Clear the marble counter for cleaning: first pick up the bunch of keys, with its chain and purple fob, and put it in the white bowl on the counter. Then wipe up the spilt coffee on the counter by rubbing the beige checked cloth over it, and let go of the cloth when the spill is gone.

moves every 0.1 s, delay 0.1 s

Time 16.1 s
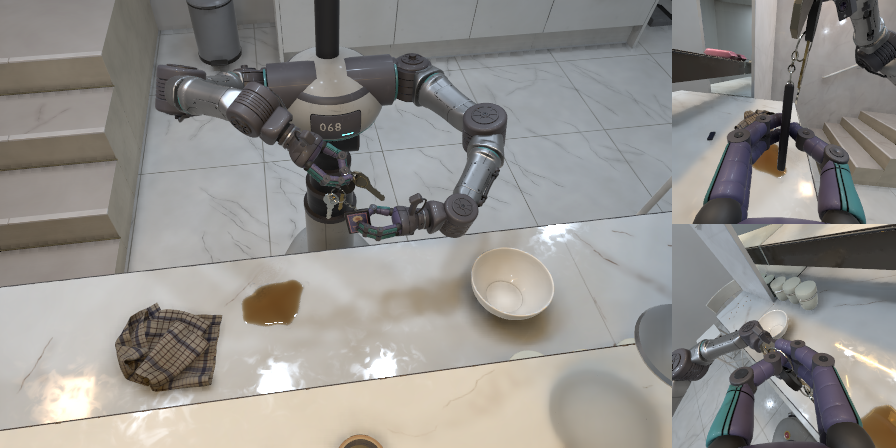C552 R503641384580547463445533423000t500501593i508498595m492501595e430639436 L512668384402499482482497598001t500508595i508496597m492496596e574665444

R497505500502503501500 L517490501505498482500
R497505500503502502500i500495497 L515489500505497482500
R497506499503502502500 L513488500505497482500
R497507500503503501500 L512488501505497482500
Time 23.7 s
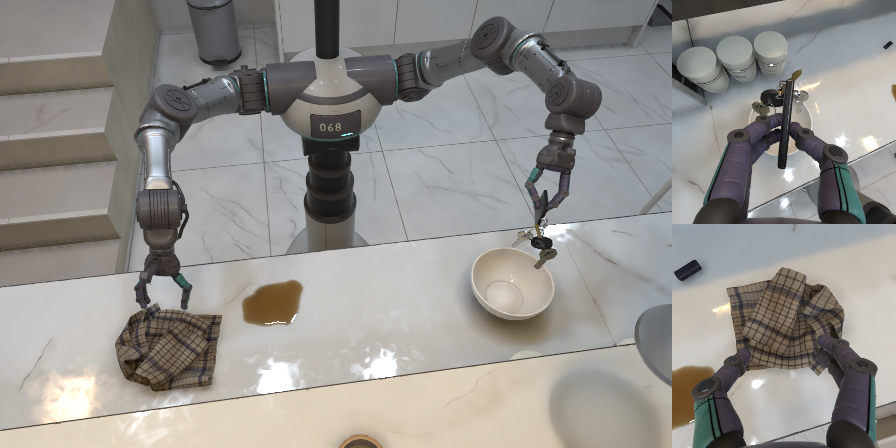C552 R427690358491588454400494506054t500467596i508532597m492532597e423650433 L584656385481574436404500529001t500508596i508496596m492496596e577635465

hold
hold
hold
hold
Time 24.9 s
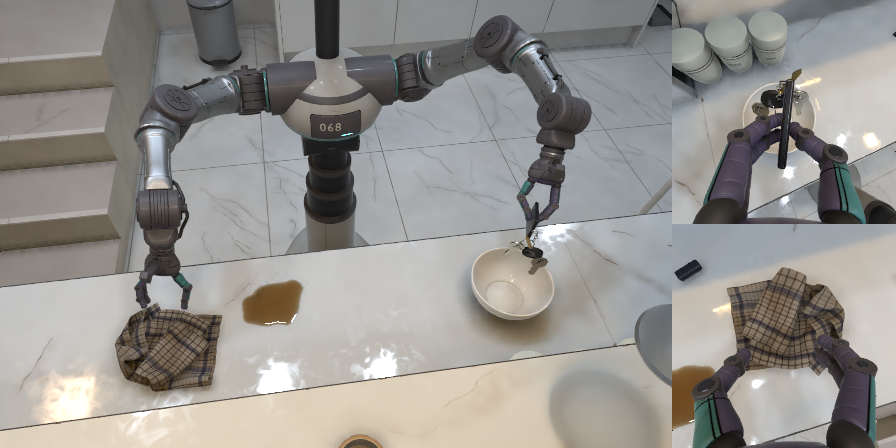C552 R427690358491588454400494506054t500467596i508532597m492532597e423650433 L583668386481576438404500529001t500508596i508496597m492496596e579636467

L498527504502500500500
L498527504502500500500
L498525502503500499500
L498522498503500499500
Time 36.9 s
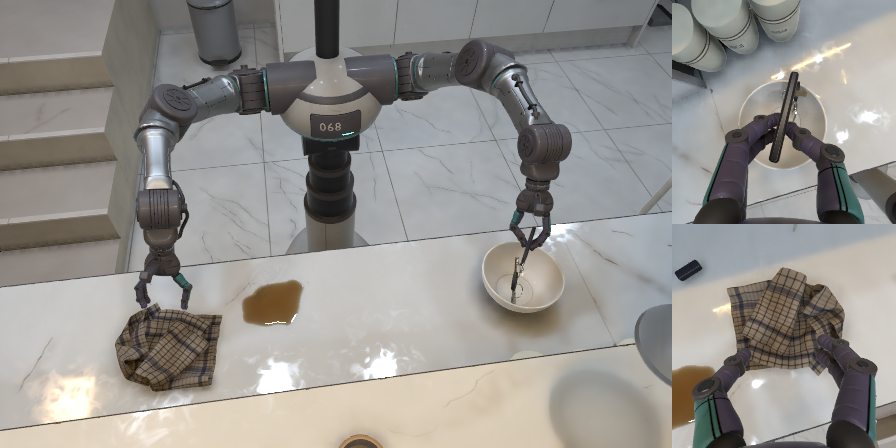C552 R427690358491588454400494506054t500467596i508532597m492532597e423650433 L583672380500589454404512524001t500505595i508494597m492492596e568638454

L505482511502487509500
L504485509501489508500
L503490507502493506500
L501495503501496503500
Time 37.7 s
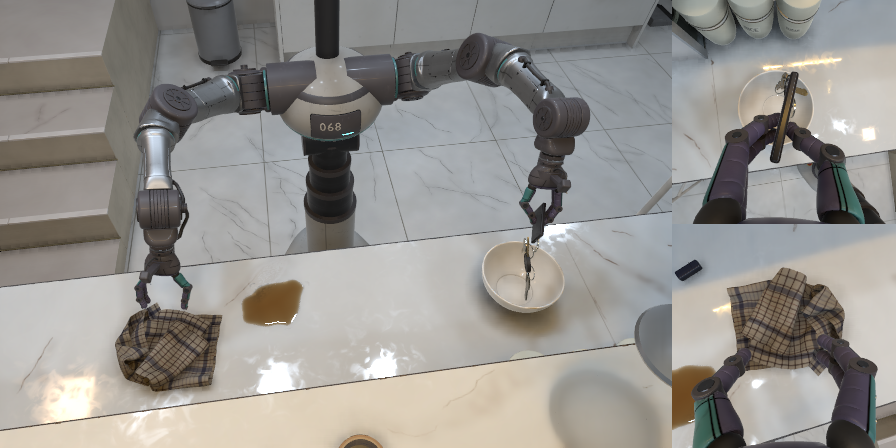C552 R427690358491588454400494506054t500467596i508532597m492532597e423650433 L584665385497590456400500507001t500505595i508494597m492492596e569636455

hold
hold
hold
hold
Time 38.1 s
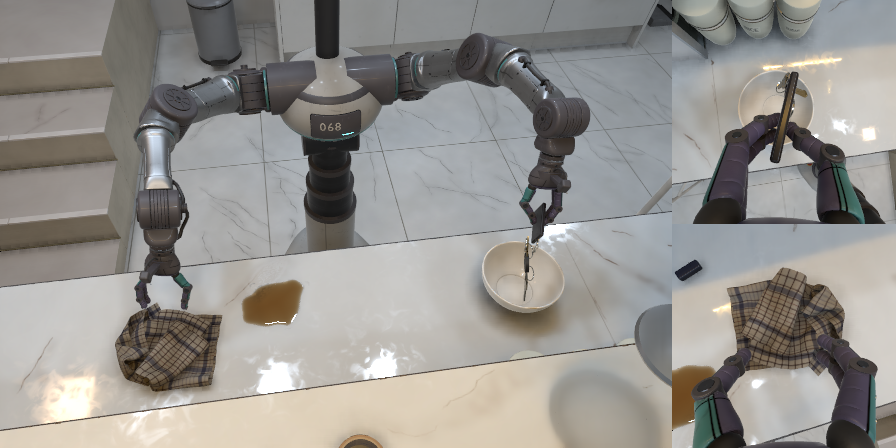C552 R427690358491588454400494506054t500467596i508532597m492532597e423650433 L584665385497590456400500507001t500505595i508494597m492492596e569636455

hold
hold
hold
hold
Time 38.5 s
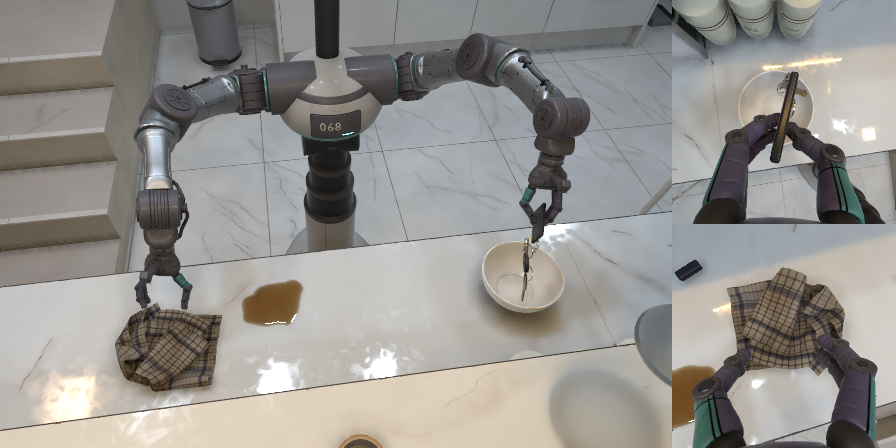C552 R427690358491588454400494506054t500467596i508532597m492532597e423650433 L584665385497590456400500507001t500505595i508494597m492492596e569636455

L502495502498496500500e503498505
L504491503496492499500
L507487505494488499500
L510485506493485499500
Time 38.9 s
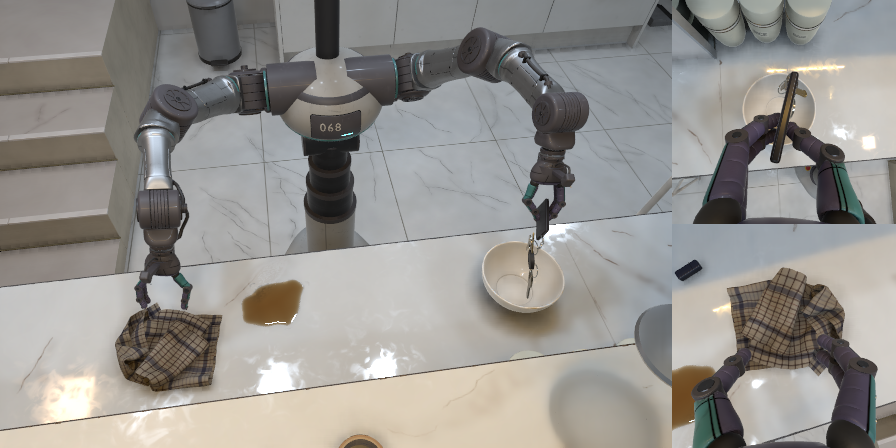C552 R427690358491588454400494506054t500467596i508532597m492532597e423650433 L586662386503587452400501495001t500505595i508494597m492492596e569634459

L514486507493483500500
L519490507494482500500
L524494507497483499500
L526498506499484499500
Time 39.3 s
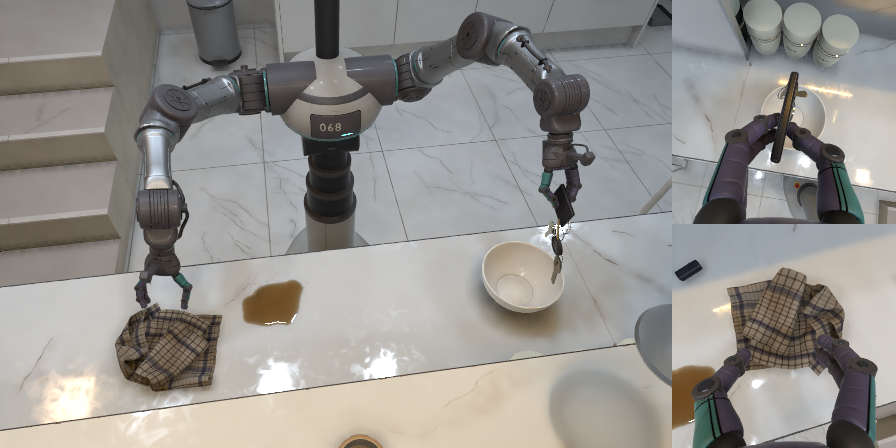C552 R427690358491588454400494506054t500467596i508532597m492532597e423650433 L595658389517583447405500470001t500505595i508494597m492492596e569630463

L522506505501485500500
L516513504503487502500
L505517502505493503500
L494519500506498503500
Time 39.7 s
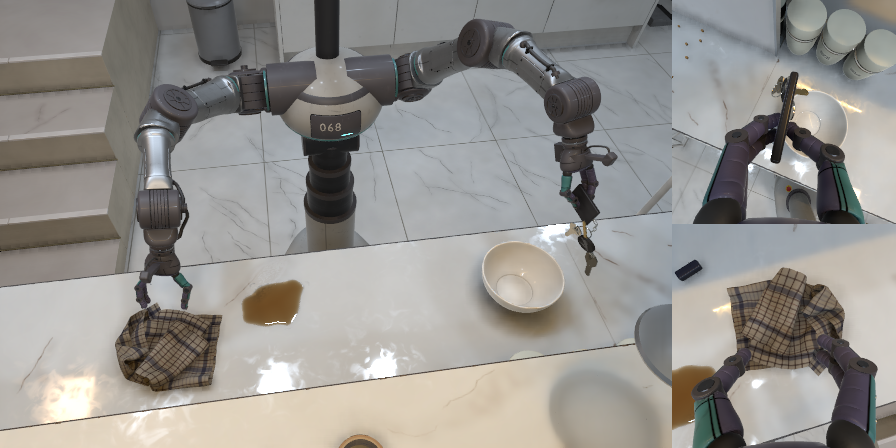C552 R427690358491588454400494506054t500467596i508532597m492532597e423650433 L602663390524586454412500453001t500505595i508494597m492492596e569632460

L485516498507500503500
L480511498506500503500
L478507499505500503500
L477506499505500503500
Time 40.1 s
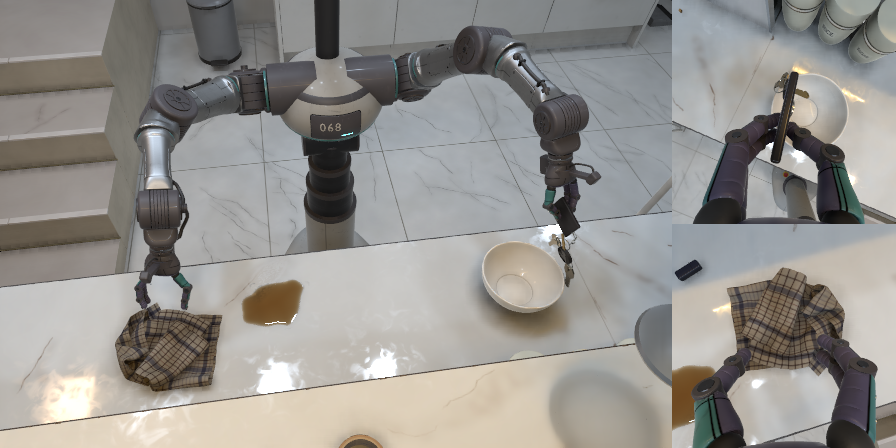C552 R427690358491588454400494506054t500467596i508532597m492532597e423650433 L594668390520591462412500453001t500505595i508494597m492492596e566633458

L478508498504500502500
L481509498504500502500
L483510498504500502500
L486512498503500502500
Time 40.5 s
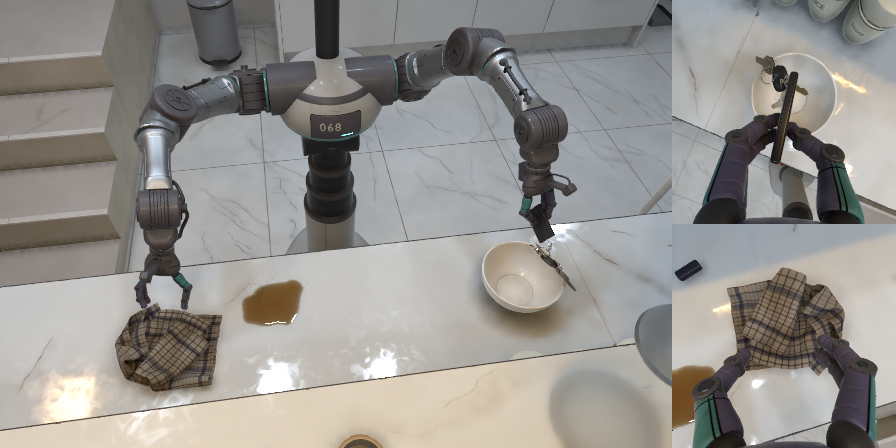C552 R427690358491588454400494506054t500467596i508532597m492532597e423650433 L585673389517593469412500452001t500505595i508494597m492492596e562633456

L488514498503501502500
L490515498503500502500
L490514499503500502500
L490513499503500501500
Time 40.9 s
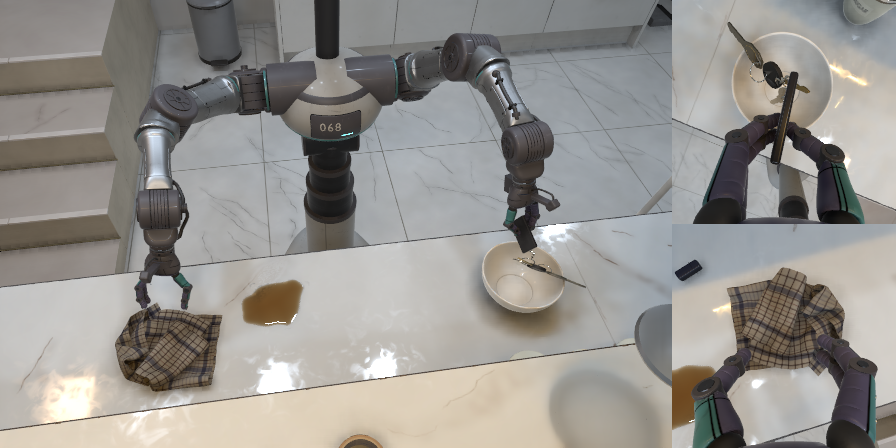C552 R427690358491588454400494506054t500467596i508532597m492532597e423650433 L580679388514595473412500453001t500505595i508494597m492492596e560634453

L492512499502500501500
L494510499501500501500
L497505499501500501500
L499501500
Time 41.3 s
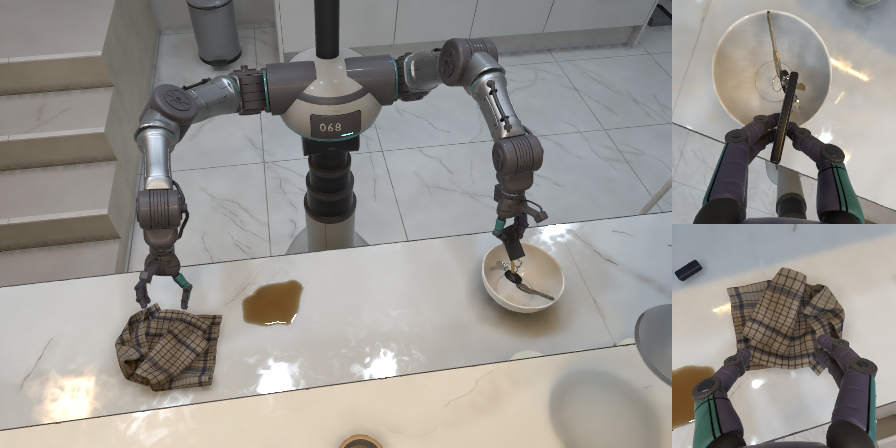C552 R427690358491588454400494506054t500467596i508532597m492532597e423650433 L577683387513596476412500453001t500505595i508494597m492492596e559635452

hold
hold
hold
hold
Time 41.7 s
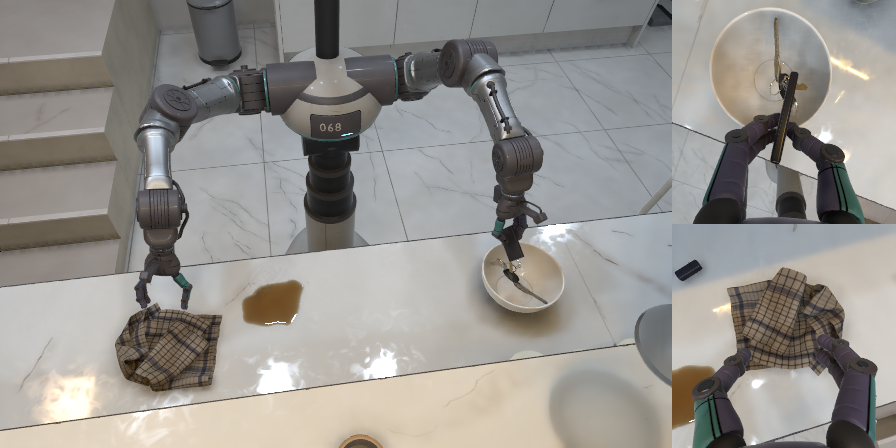C552 R427690358491588454400494506054t500467596i508532597m492532597e423650433 L577683387513596476412500453001t500505595i508494597m492492596e559635452

L504502500498498499500
L508505499497495497500e503500501
L510507499496493497500
L511508499495493497500
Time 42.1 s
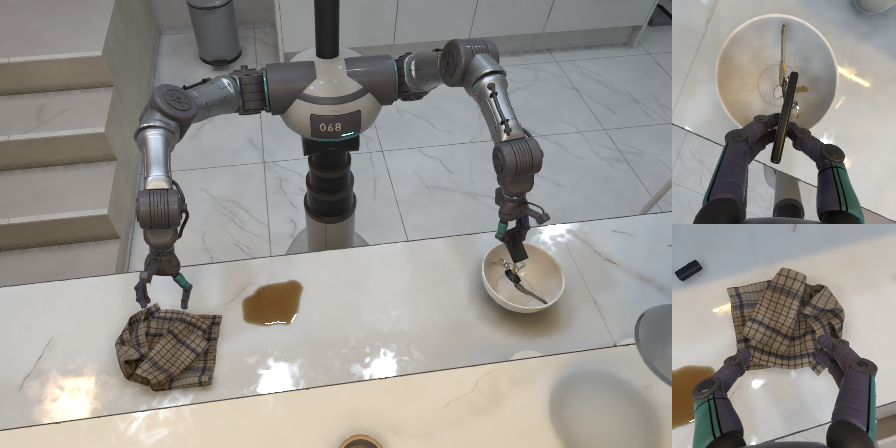C552 R427690358491588454400494506054t500467596i508532597m492532597e423650433 L580686387517595473415500447001t500505595i508494597m492492596e560635452

L511508499495493496500
L510508499495493496500
L509509499495494496500
L508510499495494496500
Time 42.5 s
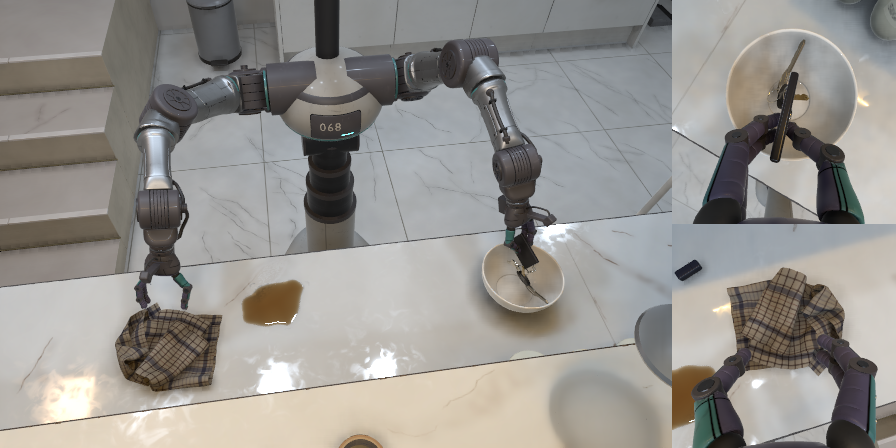C552 R427690358491588454400494506054t500467596i508532597m492532597e423650433 L585689386525591468421500439001t500505595i508494597m492493596e559635452

L507511499496495497500
L506512499496496497500t500487494i500515492
L505514499496496497500
L505514499497496497500t500489495i500516491m500515492
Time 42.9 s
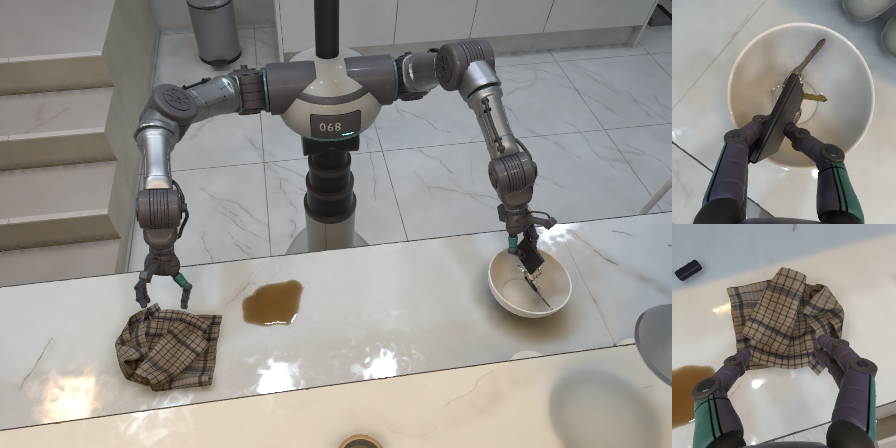C552 R426690358492588454400494506054t500467596i508532597m492532597e423650433 L587694386532587463425500434001t500505595i508493597m492490598e557636450

L506514499497496497500
L505512500498497498500
L503507501499498499500i500514492m500517491
Lt500487494i500513494
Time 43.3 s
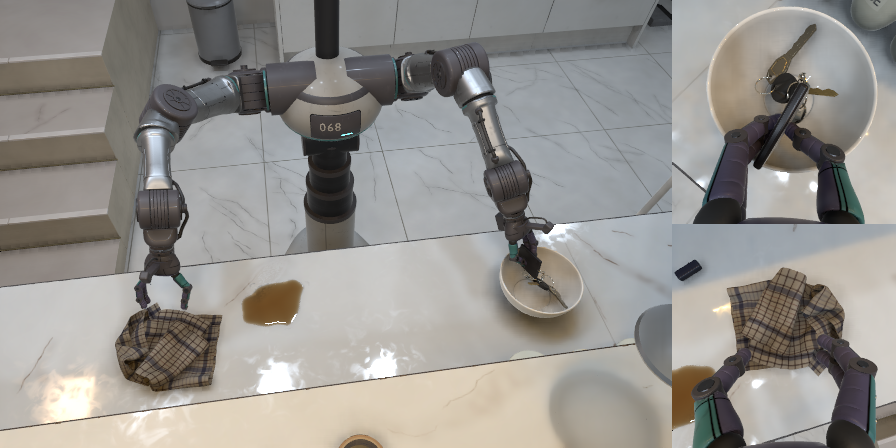C552 R427690358492588454400494506054t500467596i508532597m492532597e423650433 L589698385536584461428499431001t500506595i508495595m492490598e555637449

hold
hold
L501501501501500500500t500486493i500511495
Lt500489495i500508496m500512494
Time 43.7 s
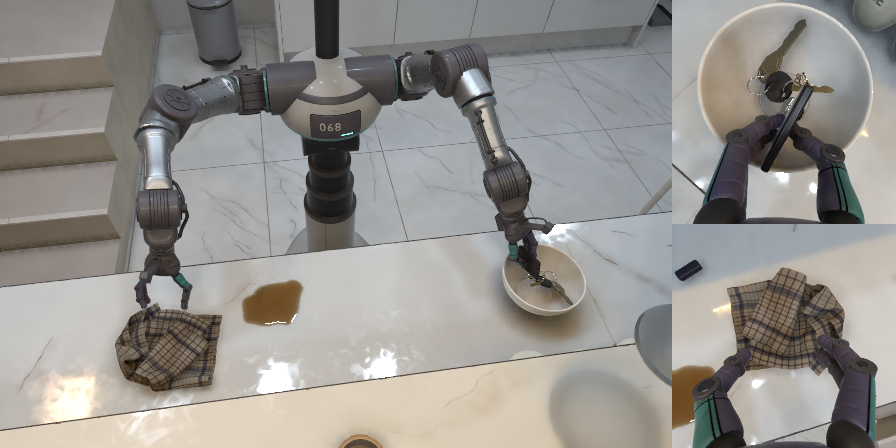C552 R427690358492588454400494506054t500467596i508532597m492532597e423650433 L589698385537584461428499431001t500506596i508496595m492491598e555637449

Lt500496499i500503499m500504499
L500501500t500501500i500499500m500499500
hold
L500499499m500500499
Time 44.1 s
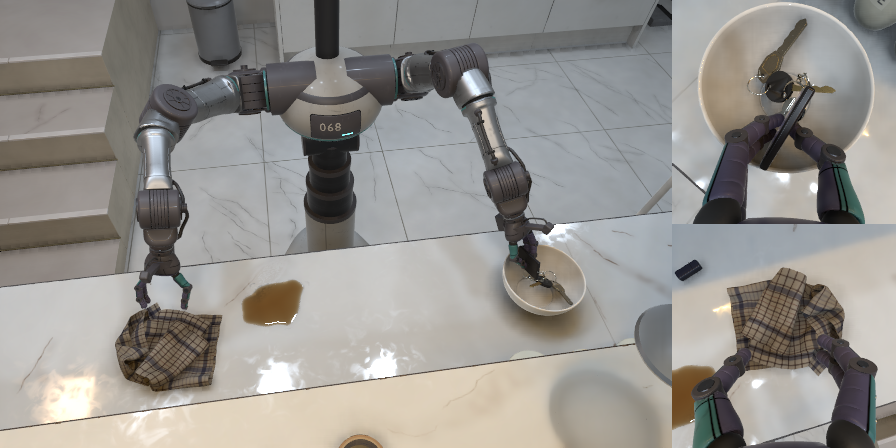C552 R427690358491588454400494506054t500467596i508532597m492532597e423650433 L589698385537585461428500431005t500508596i508494596m492489598e555637449

L500498499t500501500i500499500m500500499
L499498499t500503500i500497500m500498500
L499497499t500508499i500492500m500494499
L499495499t500511499i500489500m500492499
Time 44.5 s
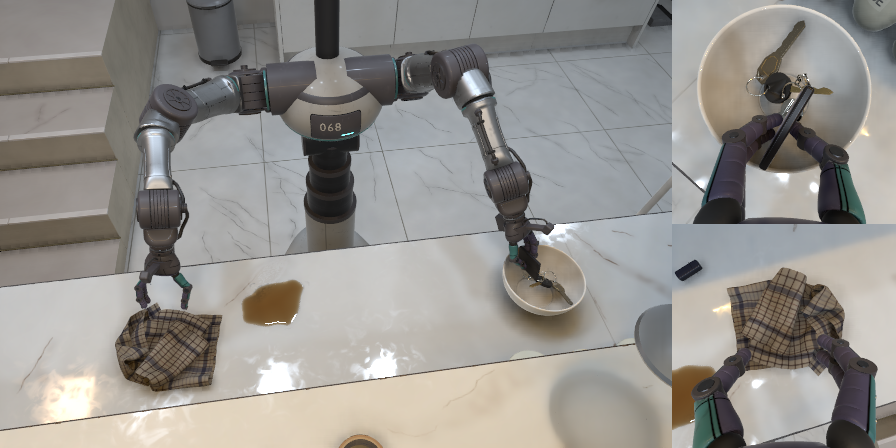C552 R427690358491588454400494506054t500467596i508532597m492532597e423650433 L589697385537585462428500431011t500511596i508491596m492487598e555637448

L499490499t500511500i500487501m500491499
L499487499t500508500i500490501
L499485499
L498485499t500502500
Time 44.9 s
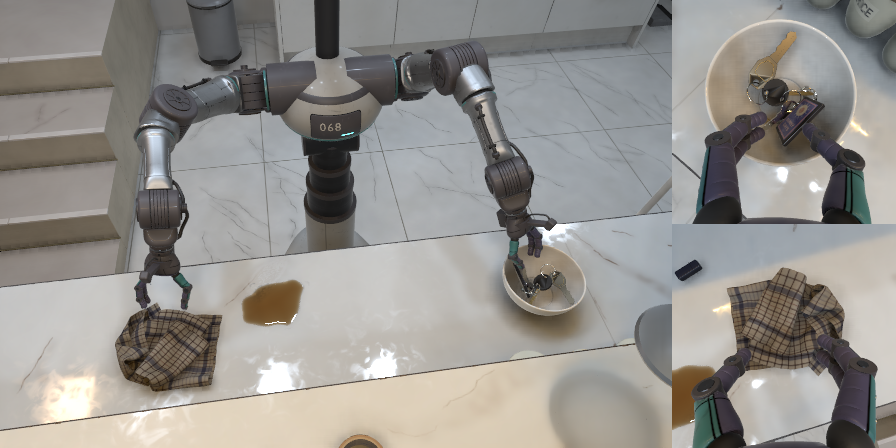C552 R427690358491588454400494506054t500467596i508532597m492532597e423650433 L588692384537585462428500431032t500522596i508479597m492478597e555636450

L496486497501504500500
L494487494503509499500
L492491493503513498500
L491497492503516498500
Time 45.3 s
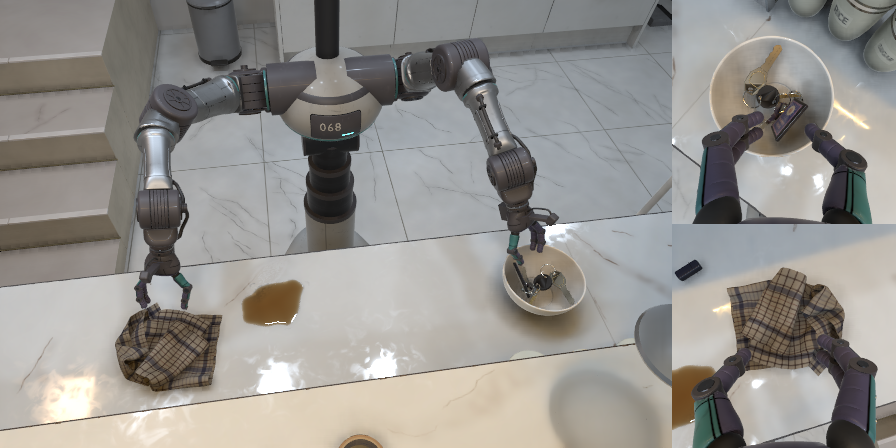C552 R427690358491588454400494506054t500467596i508532597m492532597e423650433 L586687382533586460420503440034t500523596i508478597m492478597e556635450

L490500491503518498500
L490502491503518498500
L491503492503518498500
L491503492502517497500
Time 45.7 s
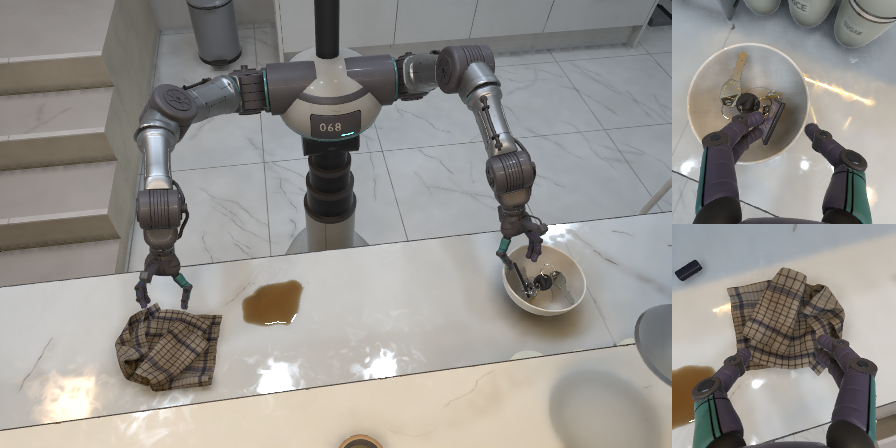C552 R427690358491588454400494506054t500467596i508532597m492532597e423650433 L581688378525587457407508464034t500523596i508478597m492478597e559638449

L491503492501516497500
L492502493501514498500
L496501496501508499500
hold
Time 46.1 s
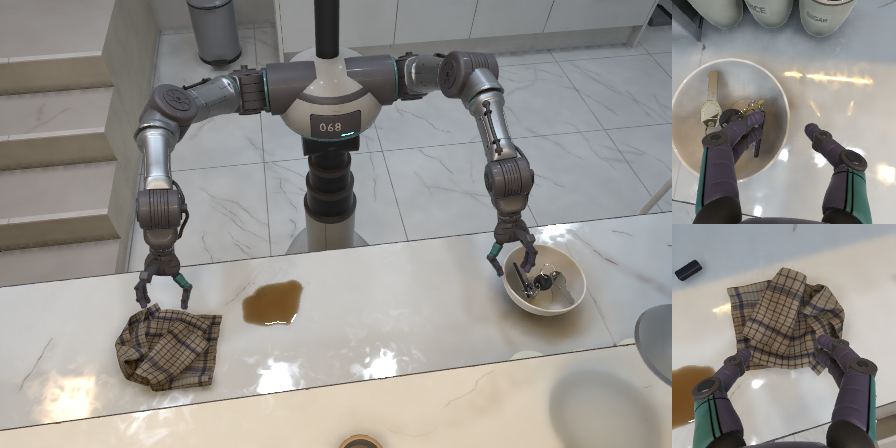C552 R427690358491588454400494506054t500467596i508532597m492532597e423650433 L578689375519587454402512483034t500523596i508478597m492478597e560640448

hold
L499504501503499499500
L498509500506499497500
L498514499509498496500
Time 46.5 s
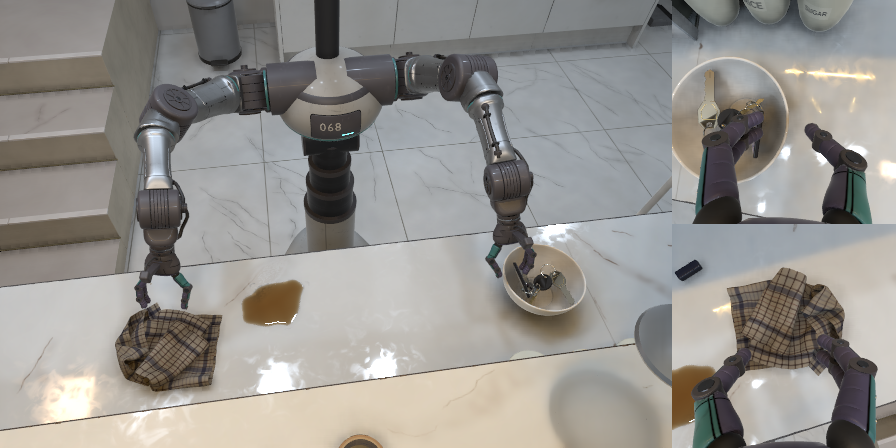C552 R427690358491588454400494506054t500467596i508532597m492532597e423650433 L578691375521588458403515483034t500523596i508478597m492478597e559642446

L498517499510497495500
L498517500508498496500
L498515500505499497500
L496513500
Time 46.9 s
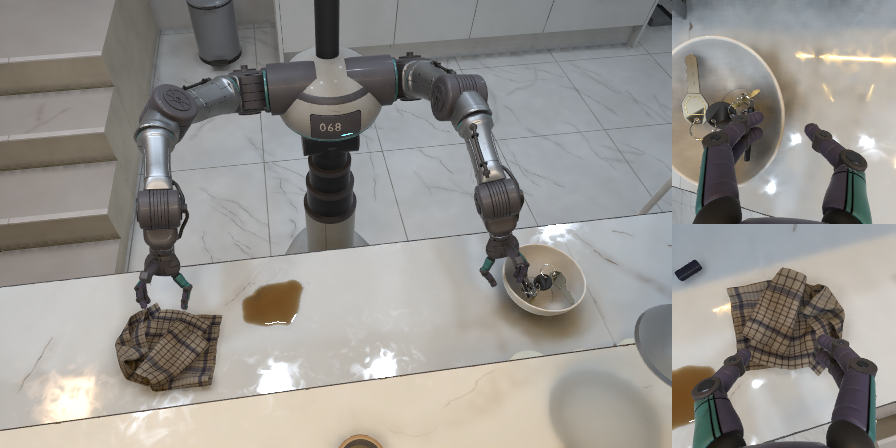C552 R427690358491588454400494506054t500467596i508532597m492532597e423650433 L577698375527591470404523482034t500523596i508478597m492478597e555649442

L494510500
L492505499
L490501498
L488500498
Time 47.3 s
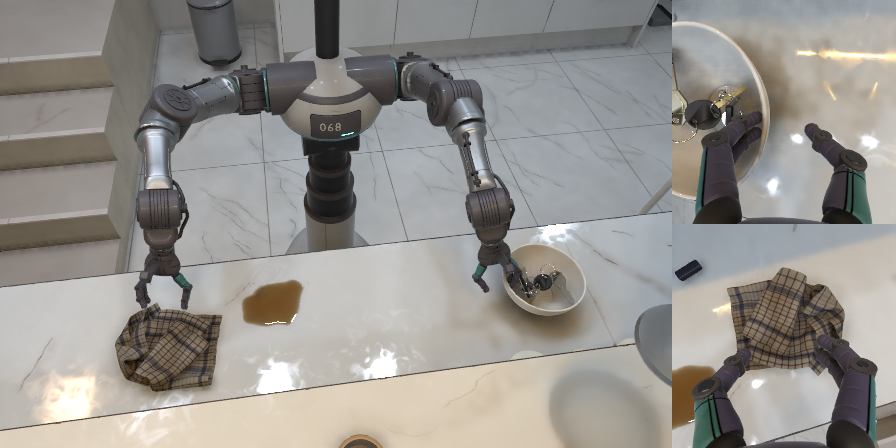C552 R427690358491588454400494506054t500467596i508532597m492532597e423650433 L574701374528591470404523482035t500523596i508477597m492476597e553649441

L487500498m500502500
L487499498
L488500498i500502500m500503500
L488500498
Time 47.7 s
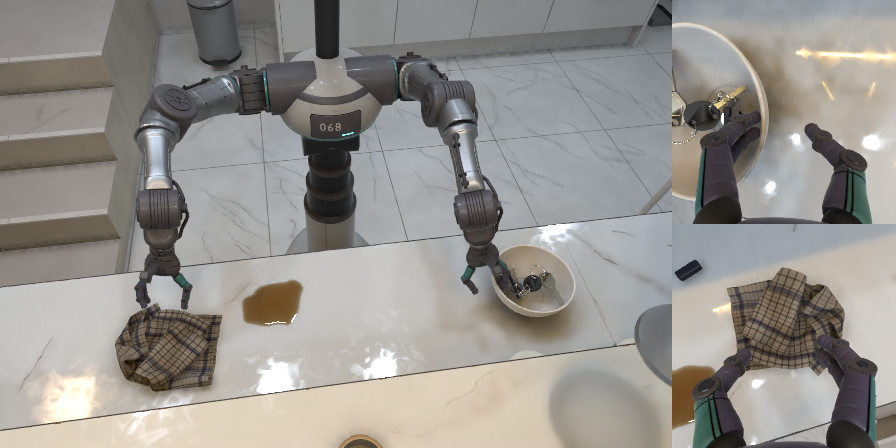C552 R427690358491588454400494506054t500467596i508532597m492532597e423650433 L568701373528591470404523482035t500523596i508476597m492476597e550649440

L488500498i500503500m500504500
L488500498
L488500498i500503499
L488500499501500500500i500503499
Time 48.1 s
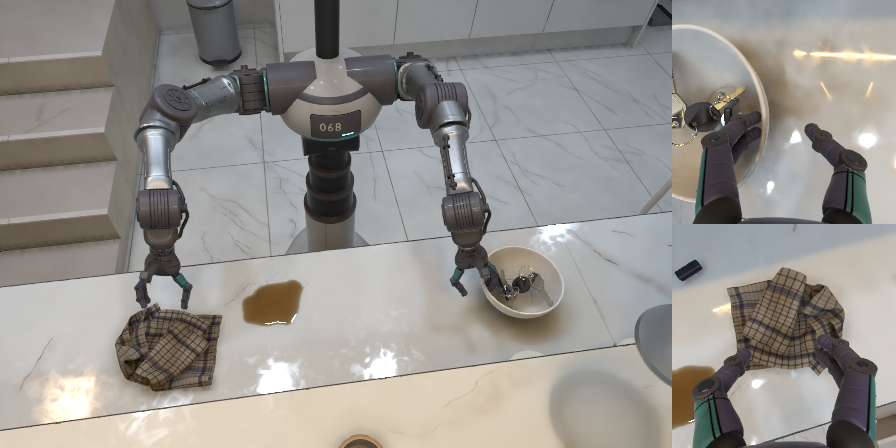C552 R427690358491588454400494506054t500467596i508532597m492532597e423650433 L563701372528591470404523482035t500523596i508477597m492477597e547650439

L490499499m500504499
L497497499
L503494500
L505488501i500499500m500501500
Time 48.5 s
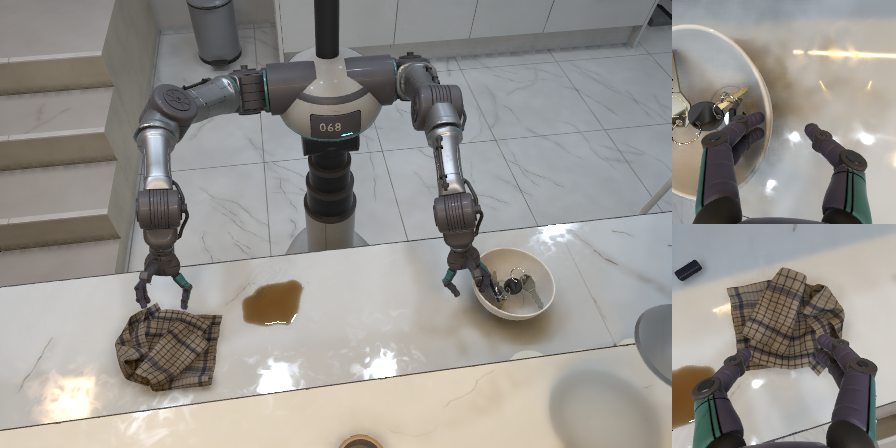C552 R427690358491588454400494506054t500467596i508532597m492532597e423650433 L561700372528592471404523482032t500523596i508479596m492480596e546650439

L504483501m500498500e506495503
L502480502499502501500
L502477504499504502500
L503477508498508505500
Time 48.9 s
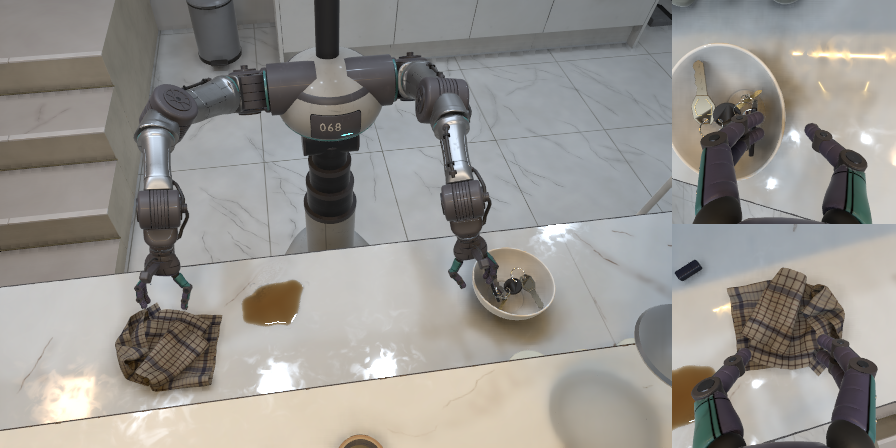C552 R427690358491588454400494506054t500467596i508532597m492532597e423650433 L562691373525592469404522485033t500523596i508478596m492478596e549646441

L505478512496512507500
L506480514495513507500
L505481514494514507500
L505482514494514508500
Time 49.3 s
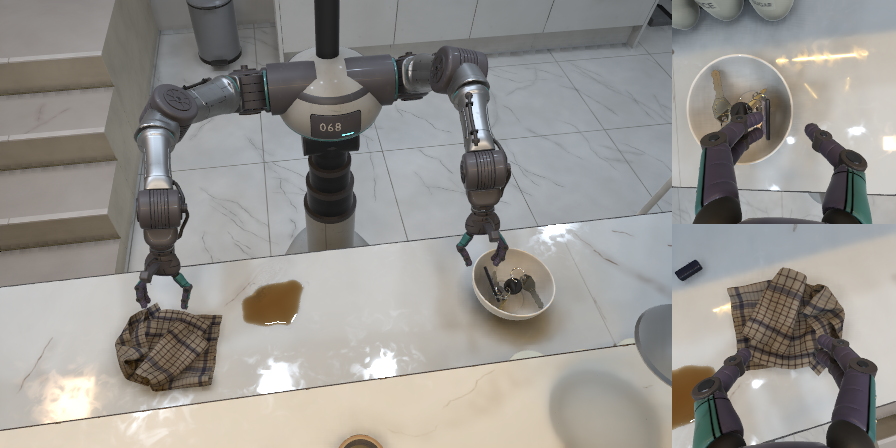C552 R427690358491588454400494506054t500467596i508532597m492532597e423650433 L564682378509591459401511503033t500523596i508478596m492478596e558635451

L506482515493514507500
L506482514492514506500
L505482514492514506500
L505483514492513506500
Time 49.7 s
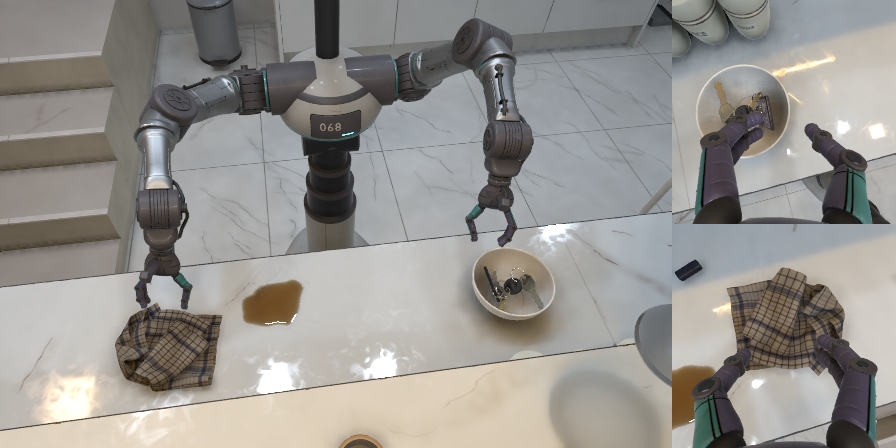C552 R427690358491588454400494506054t500467596i508532597m492532597e423650433 L566674384490585449403503524033t500523596i508478596m492478596e569631461

L505483514491513506500
L504485512491511505500
L504489509493508503500
L502494505497505501500
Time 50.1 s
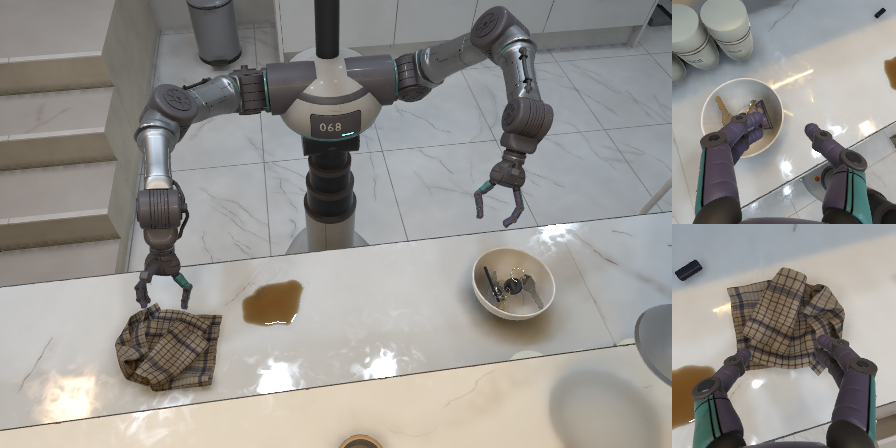C552 R427690358491588454400494506054t500467596i508532597m492532597e423650433 L568668389475577441408500539033t500523596i508478596m492478596e578632470

hold
L500499500500500500500
hold
R500500500
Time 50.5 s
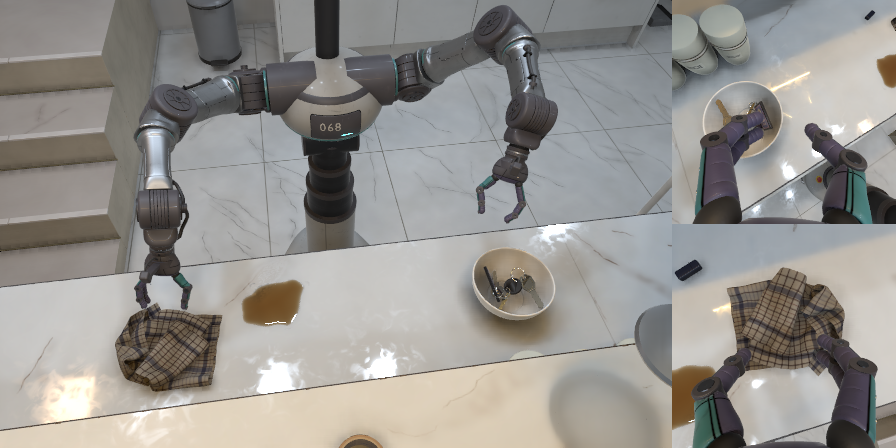C552 R427690358491588454400494506054t500467596i508532597m492532597e423650433 L568667390474577441409500541033t500523596i508478596m492478596e578633470

R501506497
R502513494501499500500
R504521490
R505526488501499500500
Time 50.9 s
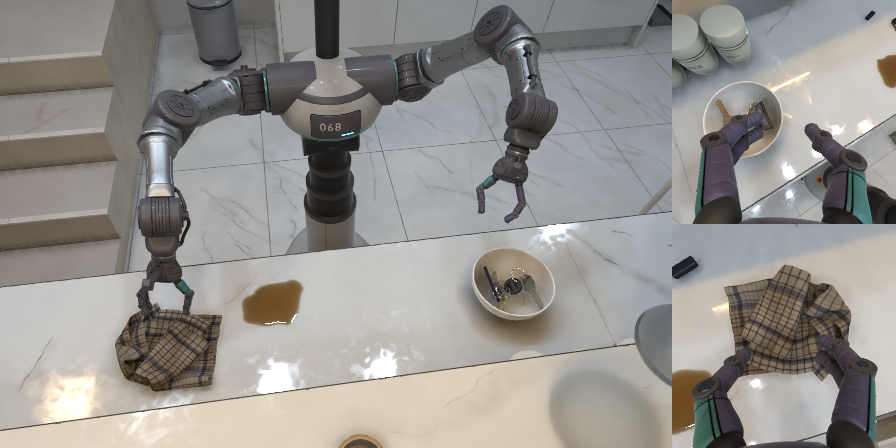C552 R428696355492589455400494505054t500467596i508532597m492532597e425654430 L568667390474577441409500541033t500523596i508478596m492478596e578633470

R504526490502499500500
R503524492501499500500 L500500501
R502521495
R501517498
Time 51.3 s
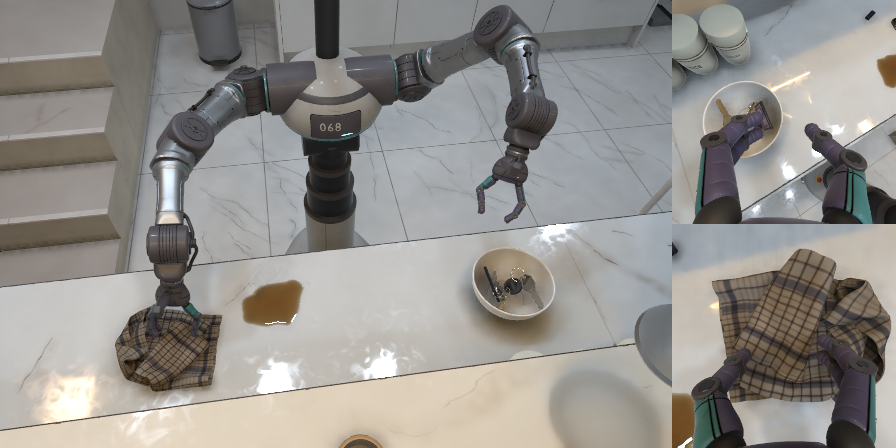C552 R429706352492589456400494504054t500467596i508532597m492532597e430662426 L568668390474577442409500541033t500523596i508478596m492478596e578633471

R500513499
R500511500
hold
R500501501
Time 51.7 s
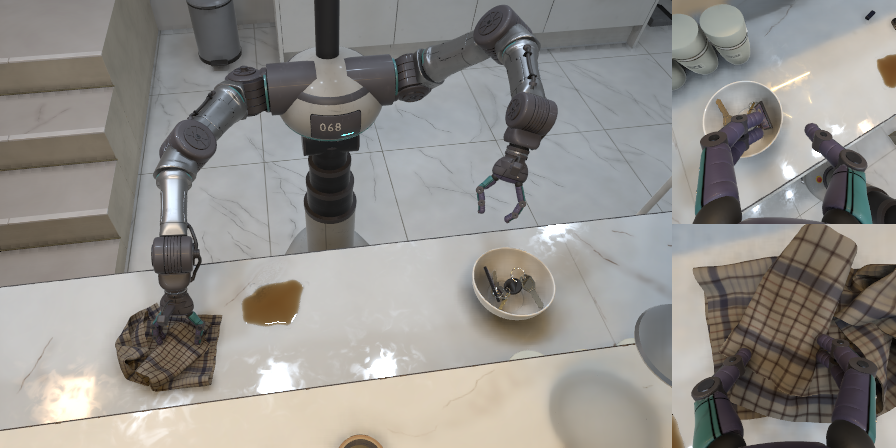C552 R429711352492589456400494504054t500467596i508532597m492532597e430664426 L568667390474577442409500541033t500523596i508478596m492478596e578633471

hold
R500500500
hold
hold
